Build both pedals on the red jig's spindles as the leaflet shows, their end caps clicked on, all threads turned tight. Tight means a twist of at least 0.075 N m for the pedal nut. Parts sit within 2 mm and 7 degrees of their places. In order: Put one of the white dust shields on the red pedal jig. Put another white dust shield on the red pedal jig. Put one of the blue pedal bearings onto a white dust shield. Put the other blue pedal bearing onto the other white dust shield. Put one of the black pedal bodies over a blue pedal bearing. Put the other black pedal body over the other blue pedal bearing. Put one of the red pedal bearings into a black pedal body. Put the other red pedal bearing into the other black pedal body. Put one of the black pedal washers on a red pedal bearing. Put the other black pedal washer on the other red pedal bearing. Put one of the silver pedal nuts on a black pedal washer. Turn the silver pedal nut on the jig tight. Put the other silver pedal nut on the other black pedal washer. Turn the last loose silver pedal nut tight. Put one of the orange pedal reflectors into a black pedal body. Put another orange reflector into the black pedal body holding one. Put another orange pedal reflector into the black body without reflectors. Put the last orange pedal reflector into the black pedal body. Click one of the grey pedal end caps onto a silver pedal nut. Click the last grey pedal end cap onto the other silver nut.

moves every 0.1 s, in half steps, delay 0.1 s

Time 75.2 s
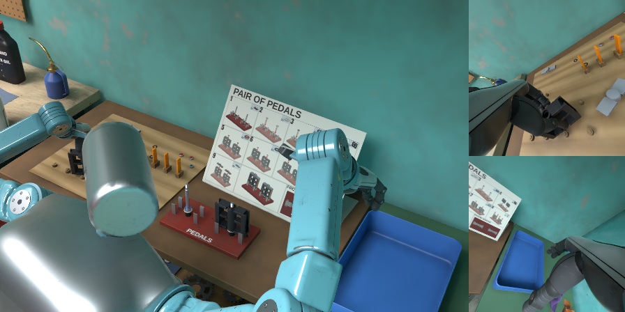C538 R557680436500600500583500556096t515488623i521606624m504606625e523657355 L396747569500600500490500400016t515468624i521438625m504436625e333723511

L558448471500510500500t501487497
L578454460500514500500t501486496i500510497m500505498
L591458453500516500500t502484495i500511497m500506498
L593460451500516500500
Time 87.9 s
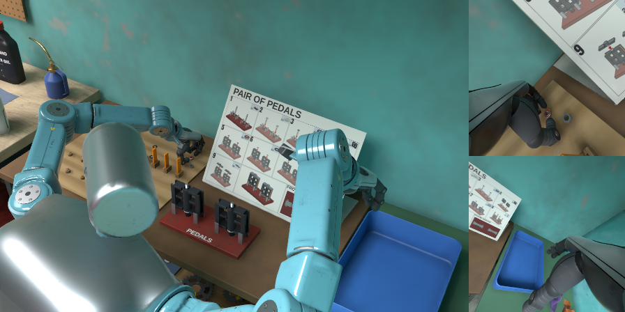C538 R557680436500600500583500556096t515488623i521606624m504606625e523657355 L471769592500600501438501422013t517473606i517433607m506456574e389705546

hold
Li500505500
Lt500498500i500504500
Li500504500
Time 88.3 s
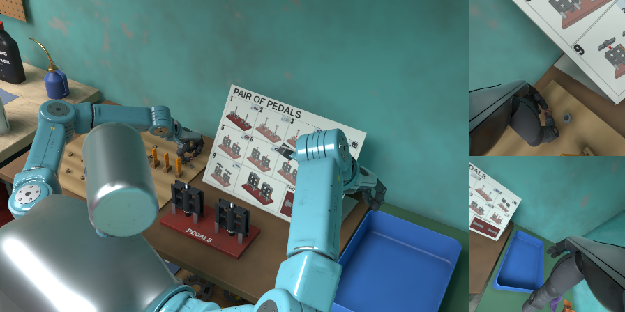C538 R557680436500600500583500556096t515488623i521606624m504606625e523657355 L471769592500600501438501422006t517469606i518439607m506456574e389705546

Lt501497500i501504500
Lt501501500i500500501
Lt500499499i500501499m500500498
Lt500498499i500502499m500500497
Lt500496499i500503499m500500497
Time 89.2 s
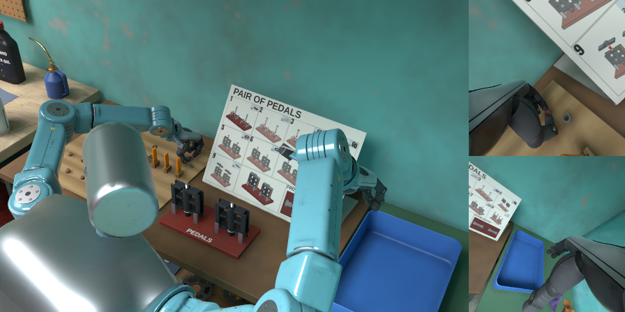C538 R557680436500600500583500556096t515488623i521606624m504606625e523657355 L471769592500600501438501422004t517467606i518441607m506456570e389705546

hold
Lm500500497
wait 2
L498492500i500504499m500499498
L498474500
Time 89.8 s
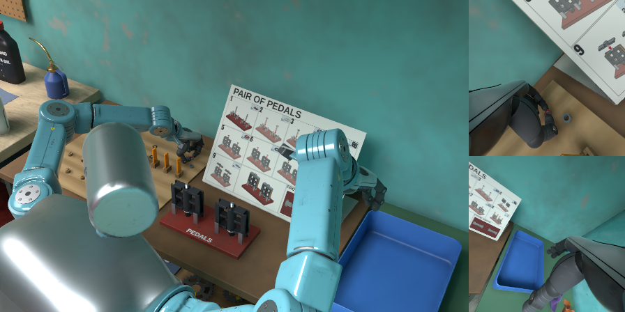C538 R557680436500600500583500556096t515488623i521606624m504606625e523657355 L471769592500600501438501422004t517467606i518441607m506456565e389705546

L500442500
L500416498e496464496
L500400496e498456494
L505396488e498456492
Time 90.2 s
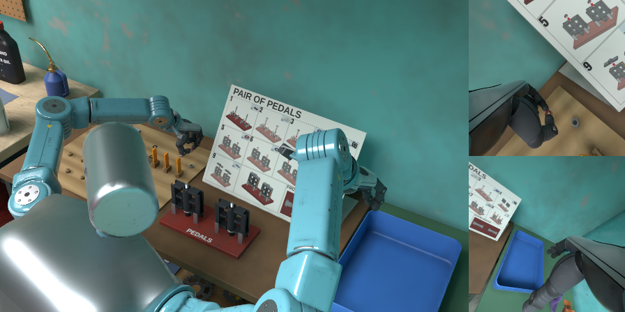C538 R557680436500600500583500556096t515488623i521606624m504606625e523657355 L470756591500600501438500422004t517467607i518441608m506455564e387699545

L512406465e500460492
L522424437e503462490
L529452415
L534478402
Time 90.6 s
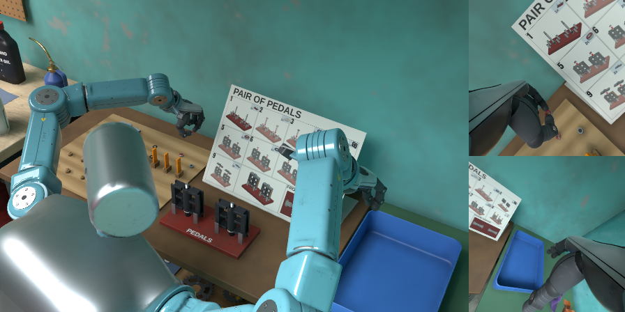C538 R557680436500600500583500556096t515488623i521606624m504606625e523657355 L474738582500600501438501422004t517467607i518441608m506455564e388691544

L536494396
L538498394498500500500e528480496
L538500394e538472492
L536500396
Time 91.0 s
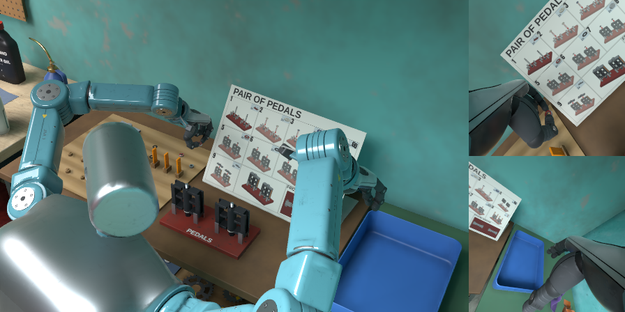C538 R557680436500600500583500556096t515488623i521606624m504606625e523657355 L481737561500600501438501422004t517467607i518441608m506455564e393686542

L534500396
L536498396
L536498394e563472481
L536498394e565470478
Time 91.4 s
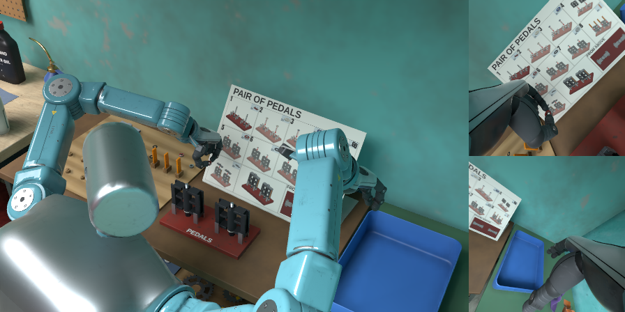C538 R557680436500600500583500556096t515488623i521606624m504606625e523657355 L489736539500600500438500422004t517467607i518441608m506455564e405681540

L536500396e572472472
L534500400
L529500415
L522500437
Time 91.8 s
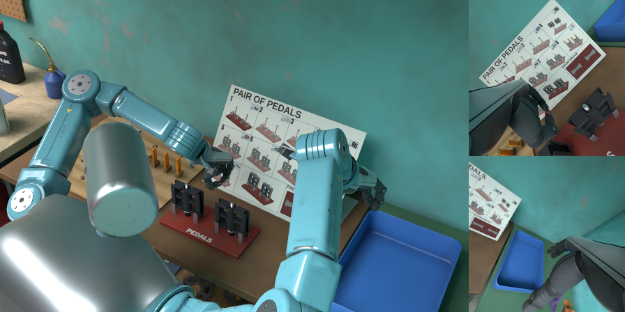C538 R557680436500600500583500556096t515488623i521606624m504606625e523657355 L496736518500600500438500422004t517467607i518441608m506455564e419677534

L512500465
hold
hold
hold
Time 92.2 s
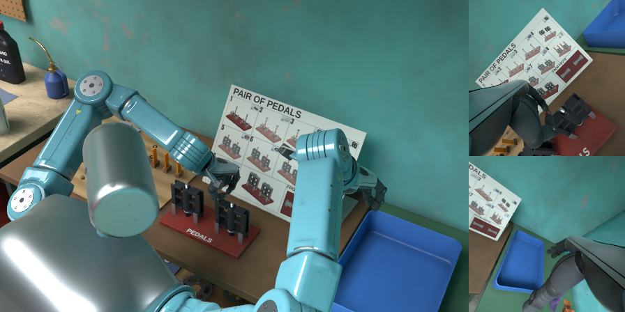C538 R557680436500600500583500556096t515488623i521606624m504606625e523657355 L498736511500600500438500422004t517467607i518441608m506455564e422676532

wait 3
Li501504498
hold
hold
L513502491496500502500
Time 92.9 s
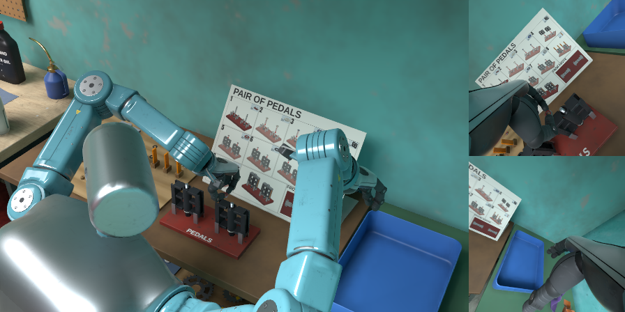C538 R557680436500600500583500556096t515488623i521606624m504606625e523657355 L498736511500600500438500422004t517467607i518441608m506455564e422676532

L525504483494500502500
L525510483494500502500
L517514489
L506510494496500500500
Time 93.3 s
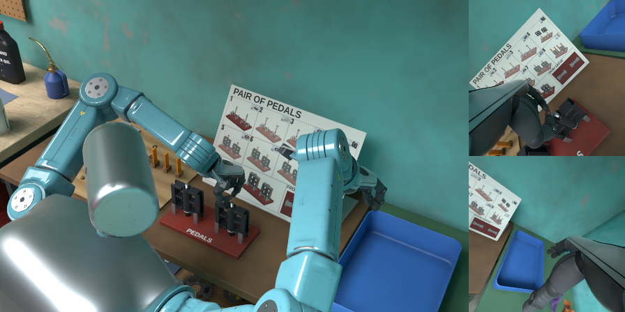C538 R558680436500600500583500556096t515488623i521606624m504606625e523657355 L502738508499600496438496422004t517467607i518441608m506455564e427678531

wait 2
L500500500
hold
L500502500
L500508500
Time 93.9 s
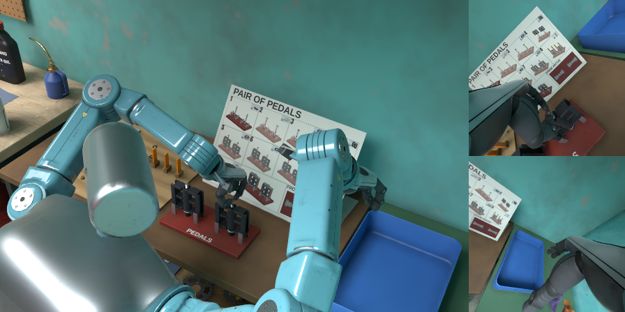C538 R557680436500600500583500556096t515488623i521606624m504606625e523657355 L503738508499600495438496422004t517467607i518441608m506455564e427678531

L500512500
L500514500
L500514500
L500514500e504498496
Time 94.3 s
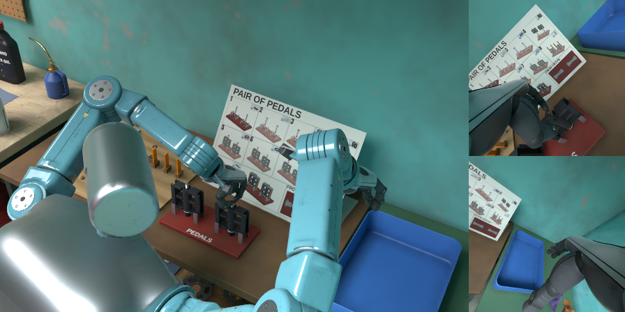C538 R557680436500600500583500556096t515488623i521606624m504606625e523657355 L503741508499600495438495422004t517467607i518441608m506455564e428679532

L500512500e504498496
hold
hold
hold
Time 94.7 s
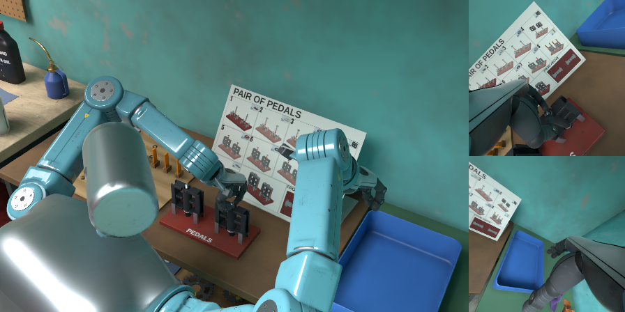C538 R557680436500600500583500556096t515488623i521606624m504606625e523657355 L503743508499600495438496422004t517467607i519441608m506455564e428679531

Lt500498499i500502499
Lt500499500i500500501
Lt500501500i500499500
L500496500t500502500i500498500
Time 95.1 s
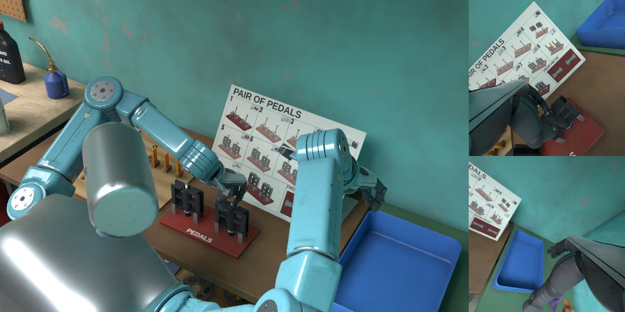C538 R557680436500600500583500556096t515488623i521606624m504606625e523657355 L503743508499600495438496422004t517467607i518441608m506455564e428679531

L498474504t500503500i500497500
L495454512t500504500i499495500m500500501
L480468543502498500500t500505501i499493500m500501505
L464494576502496500500t500504500m500501507
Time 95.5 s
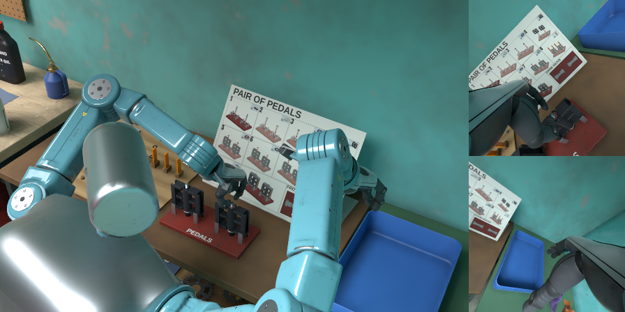C538 R558680436500600500583500556096t515488623i521606624m504606625e523657355 L502737510499600495438496422010t517471607i518437608m506455564e424677532

L455512598502496500500m500501507e428518536
L452516600502496500500m500500505e424522534
L453516596502496500500m500500503e424520528
L453516596502496500500m500500502
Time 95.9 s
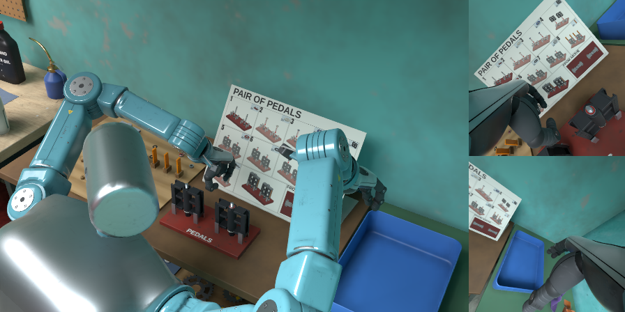C538 R558680436500600500583500556096t515488623i521606624m504606625e523657355 L493739529499600497440497420015t517474607i517433608m506457572e408682539

L453514598502496500500
L453516598502496500500m500500501
L455516596502494500500
L455516596e444522507
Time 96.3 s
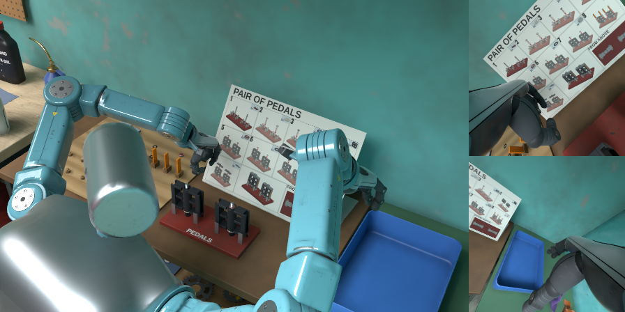C538 R557680436500600500583500556096t515488623i521606624m504606625e523657355 L483742549500600497443498418015t517474607i517432608m506457574e395688543

L455516596502496500500e452518503
L453516598502496500500
L453516598502496498500
L453516598502494498500
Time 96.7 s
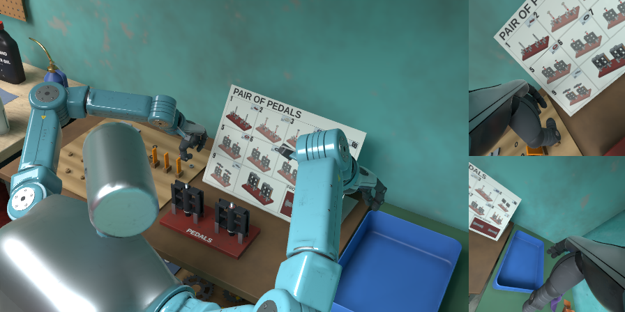C538 R557680436500600500583500556096t515488623i521606624m504606625e523657355 L473745570499600498445498416015t517474607i517432608m506457574e385693544

L455514596
L455518594502496500500e484516501
L462538580504496500500e490516501
L471558560
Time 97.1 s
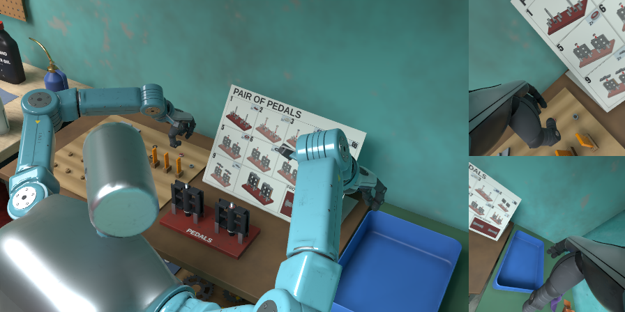C538 R557680436500600500583500556096t515488623i521606624m504606625e523657355 L463749589500600499448499415015t517474607i517432608m506457574e381697544

L484566533
L495556512
L500534500
hold
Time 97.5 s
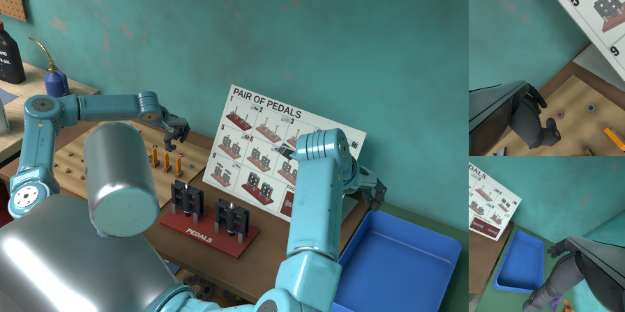C538 R557680436500600500583500556096t515488623i521606624m504606625e523657355 L460762595500600500448500414015t517474607i517432608m506457574e381702545

hold
hold
hold
L508518500
L514536501
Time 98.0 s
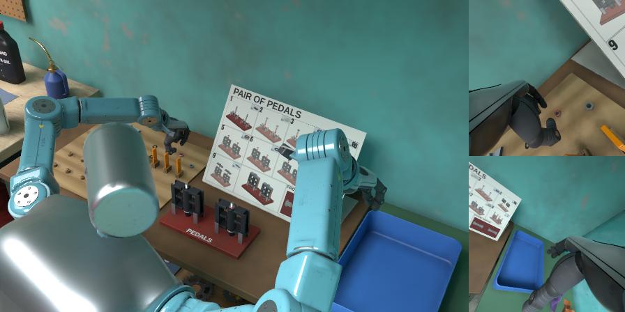C538 R557680436500600500583500556096t515488623i521606624m504606625e523657355 L460762595500600500448500414015t517474607i517432608m506457574e382702545

L512540501
L504532500
L500518500
hold
